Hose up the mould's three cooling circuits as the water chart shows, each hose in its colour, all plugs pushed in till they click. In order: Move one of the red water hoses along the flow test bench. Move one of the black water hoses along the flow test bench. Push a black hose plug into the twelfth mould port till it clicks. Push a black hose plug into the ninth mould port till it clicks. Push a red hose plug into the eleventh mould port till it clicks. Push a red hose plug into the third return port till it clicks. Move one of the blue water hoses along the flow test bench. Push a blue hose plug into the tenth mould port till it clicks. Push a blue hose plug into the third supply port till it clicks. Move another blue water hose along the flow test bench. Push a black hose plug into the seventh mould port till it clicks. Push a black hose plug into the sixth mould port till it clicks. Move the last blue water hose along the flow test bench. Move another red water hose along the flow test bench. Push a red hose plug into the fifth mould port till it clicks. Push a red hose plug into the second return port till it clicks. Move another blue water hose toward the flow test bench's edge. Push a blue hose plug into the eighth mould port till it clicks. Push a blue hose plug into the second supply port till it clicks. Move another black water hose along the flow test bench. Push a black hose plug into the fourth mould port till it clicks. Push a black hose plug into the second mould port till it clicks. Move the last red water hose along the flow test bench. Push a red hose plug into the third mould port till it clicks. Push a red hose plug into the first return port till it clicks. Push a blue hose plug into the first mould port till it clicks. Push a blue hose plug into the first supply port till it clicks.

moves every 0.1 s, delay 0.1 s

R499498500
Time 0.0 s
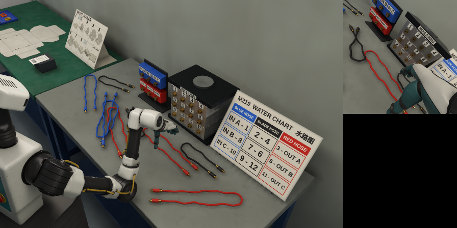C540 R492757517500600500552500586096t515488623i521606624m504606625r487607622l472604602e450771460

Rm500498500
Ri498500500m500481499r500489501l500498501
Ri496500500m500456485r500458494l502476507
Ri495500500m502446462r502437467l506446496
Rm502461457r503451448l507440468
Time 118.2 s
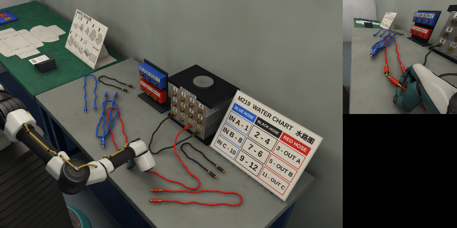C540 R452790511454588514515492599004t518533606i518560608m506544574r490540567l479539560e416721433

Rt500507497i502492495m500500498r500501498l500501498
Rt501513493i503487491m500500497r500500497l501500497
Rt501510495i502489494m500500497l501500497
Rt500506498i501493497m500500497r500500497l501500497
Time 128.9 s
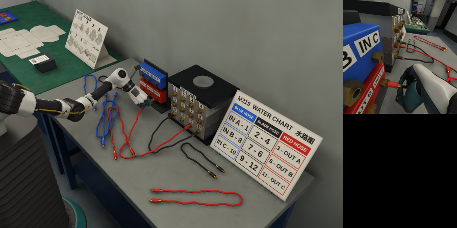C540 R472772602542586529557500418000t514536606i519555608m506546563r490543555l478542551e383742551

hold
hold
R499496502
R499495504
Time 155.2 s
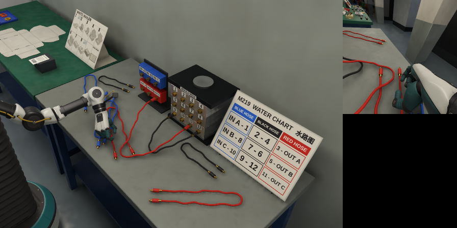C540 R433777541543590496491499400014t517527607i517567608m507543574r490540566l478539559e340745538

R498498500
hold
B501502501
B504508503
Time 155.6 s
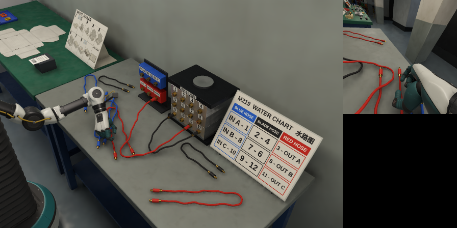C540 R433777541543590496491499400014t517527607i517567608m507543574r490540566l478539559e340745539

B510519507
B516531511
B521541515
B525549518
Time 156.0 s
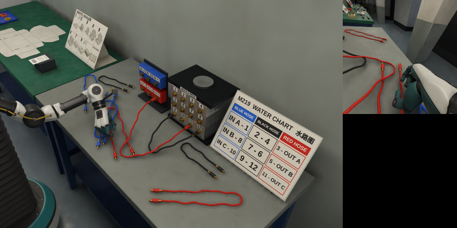C540 R429776555543590497493500400014t517527607i517567608m507543574r490540566l478539559e336745554

B528555520
B529558521
B529559522
B528556521
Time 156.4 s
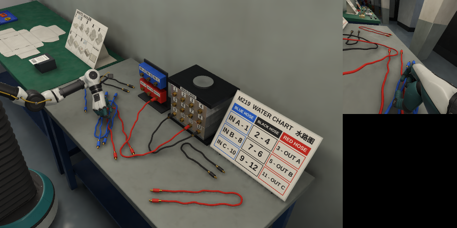C540 R420777592543590499499499400014t517527607i517567608m507543574r490540566l478539559e327745585

B526551519
B523545517
B518536513
B513526509
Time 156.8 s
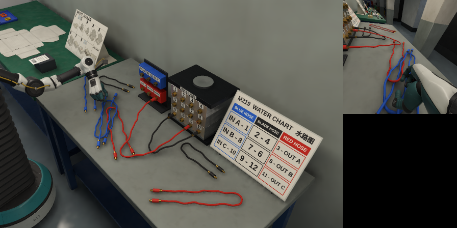C540 R410776623544590501505499400014t517527607i517567608m507543574r490540566l478539559e318745609

B507514505
R499499498501500500500
hold
R500499498
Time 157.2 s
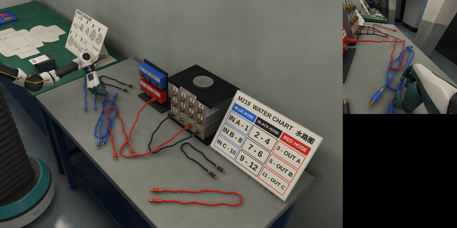C540 R407776630544590502506500400014t517527607i517567608m507543574r490540566l478539559e316745613

hold
hold
hold
hold
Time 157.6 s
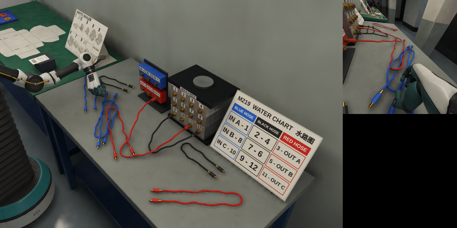C540 R407777630543590502506500400014t517527607i517567608m507543574r490540566l478539559e316745613

hold
hold
hold
R506506500t500502500i500499500
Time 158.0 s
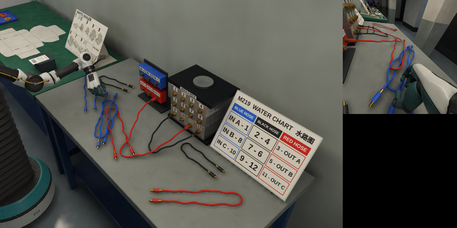C540 R407777630543590503506500400014t517527607i517567608m507543574r490540566l478539559e316745613

R514514500t500503499i501496499
R517518499t500502500i500497500
R514518499t500503499i500496499r500500499
R508518499500501499500t500499500i499500500r499500500
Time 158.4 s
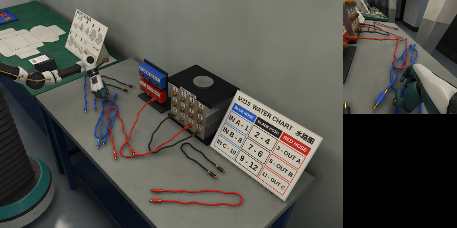C540 R413783630543590502506500400010t517529606i518564608m507543574r490540566l478539559e320739617

R501517500t500500501i500501500
R498512500t500499500r500500501
R498507499
R498503499
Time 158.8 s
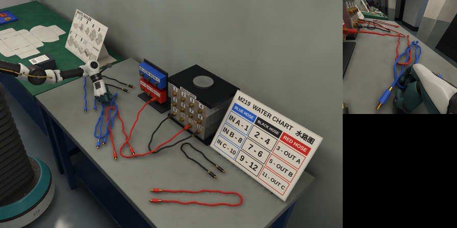C540 R415790630544590502505499400010t517529606i518565608m507543574r490540566l478539559e320737620

hold
hold
hold
R498501500t500504500i500495500
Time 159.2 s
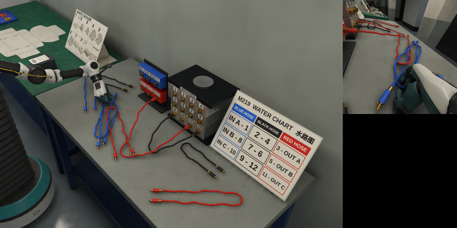C540 R415790630544590502505499400010t517529606i518565608m507543574r490540566l478539559e321737620

R498499500
Rt500504500i501495500
Ri501495500
Rt500502500i501495500
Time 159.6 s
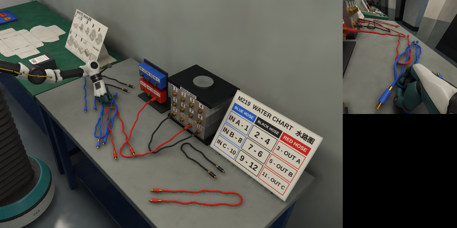C540 R415790630544590502505499400004t517533606i518560608m507543574r490540566l478539559e320737620

Rt500502500i500495500
Rt500503501i500495500
R499499499t500503500i501494499
R499494500t500503500i500499499
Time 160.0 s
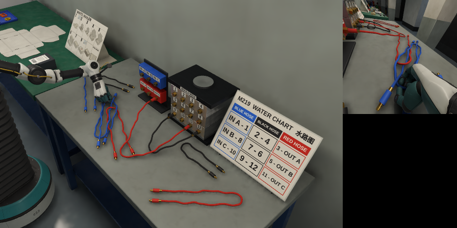C540 R415790630544590502505499400000t517536607i519555609m507543574r490540566l478539559e320737620

R498487500t500503499
R498479499t500504499
R499473499t500505499
R499471499t500505499
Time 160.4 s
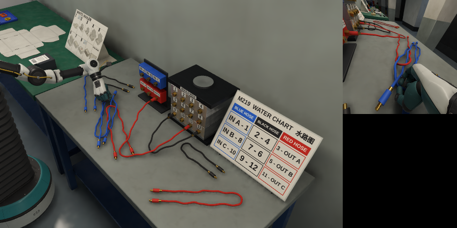C540 R415785630544590502505500400000t517537607i519556608m507543574r490540566l478539559e320738618

R498473500t500506499
R498481500
R499488500t501504497i501495497r500500499
R499493499t502511492i503487492m500500498r500500497l501500498
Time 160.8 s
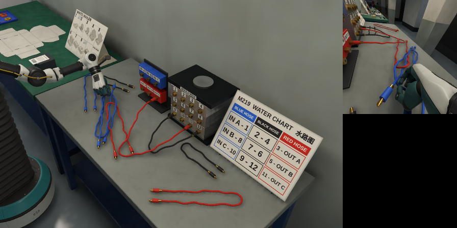C540 R415776630544590502505500400000t517540608i518558609m507543574r490540566l478539559e321738617

Rt503518487i504481487m500500497
Rt503519486i504480486m500500497r500500497l501500497
Rm500500497r500500497
Rm500500497r500500497l500500498
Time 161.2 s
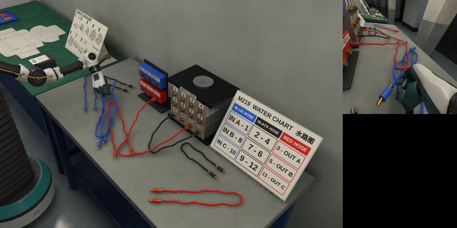C540 R415775630544590502505500400000t517540607i519556609m507544571r490540563l479539557e321738617

Ri504481486m500500497r500500497l500500498
R498496500m500500497r500500497l500501498
R498487498498500500500m500500497l500501498
R499475495496499500500m500500497r500501497l500501498
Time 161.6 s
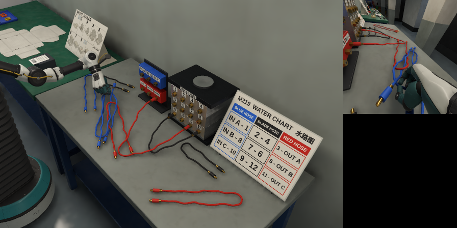C540 R415775630544590502505499400000t517540607i518556609m507544567r490540559l479540554e321738617

R499461493494499499500m500500497l500501498
R499452491492500499500m500501498l500501498
R499447490491500499500r499501499
R499444489490500500500m500501499
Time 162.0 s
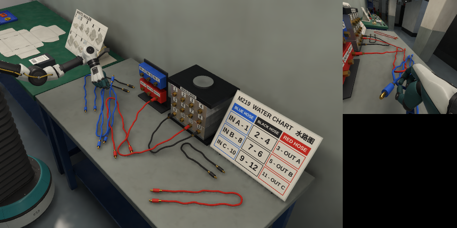C540 R415759626544589493505490401000t517540607i518556609m507544563r490541557l478541551e324735617

R499444488490500500500r499502499
R499443488490500499500
R499444487491500499500
R499444486491500499500
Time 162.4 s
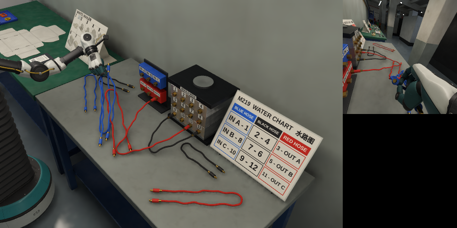C540 R415736621545587481506476403000t517540607i518556609m507545563r490543556l478542551e327728618

R500444485491500499500
R500445483492500499500
R500446481493500499500
R499446479494500499500
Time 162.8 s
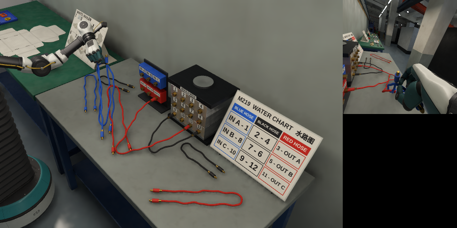C540 R416713614545584471505465407000t517540607i518556609m507545563r489543556l478542551e332720618

R500448477495500499500
R500450476496500499500
R500456477
R499463480498500500500
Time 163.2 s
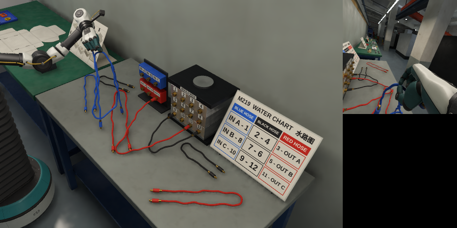C540 R416693604546582466505459409000t517540607i518556609m507545563r489543556l478542551e336711616

R498478488
R498491496
R498497500500500499500
R498498500
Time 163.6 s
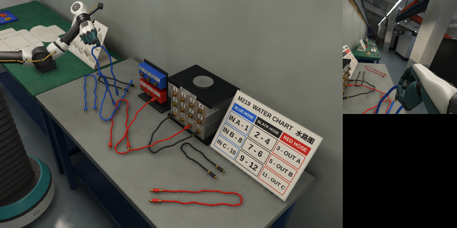C540 R417686600545582465505458409000t517540607i518556609m507545563r489543556l478542551e337708615

hold
hold
hold
hold
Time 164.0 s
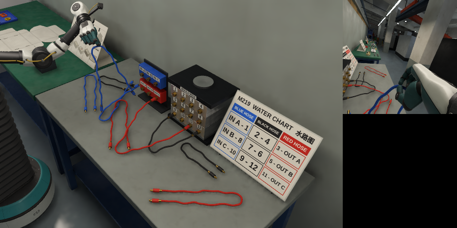C540 R417686600546582465505458409000t517540607i518556609m507545563r489543556l478542551e337709615

hold
hold
hold
hold
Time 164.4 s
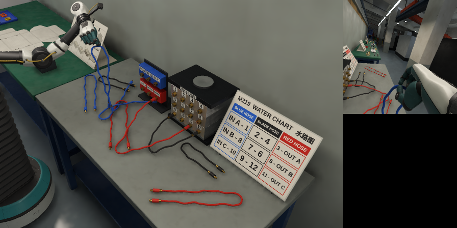C540 R417686600546582465505458409000t517540607i518556609m507545563r489543556l478542551e337709615

hold
hold
hold
hold
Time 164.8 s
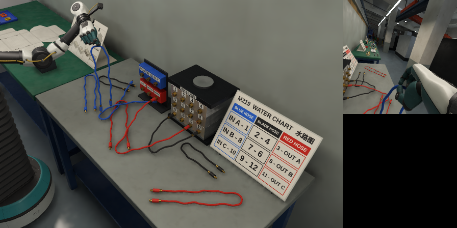C540 R417686600546582465505458409000t517540607i518556609m507545563r489543556l478542551e337709615

hold
hold
hold
hold
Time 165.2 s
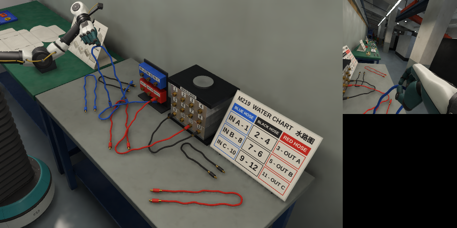C540 R417686600546582465505458409000t517540607i518556609m507545563r489543556l478542551e337709615

hold
hold
hold
hold
